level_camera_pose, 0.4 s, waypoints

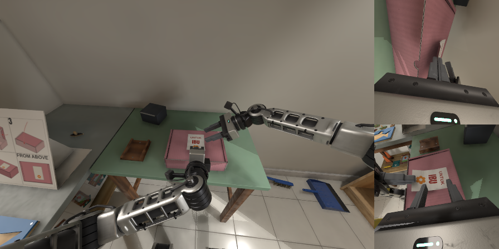R 90 394 383, -82 57 6, 6 -2 100, 47. L 36 412 312, 6 40 91, 3 -91 40, 0. Base. Head 4 41. Camera 505, 0 66 75, 100 0 0
R522598346418557506506498600047 L509603328506540591503409540000 B500500500 E500500

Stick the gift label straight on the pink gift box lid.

R512604346418557506506499600047
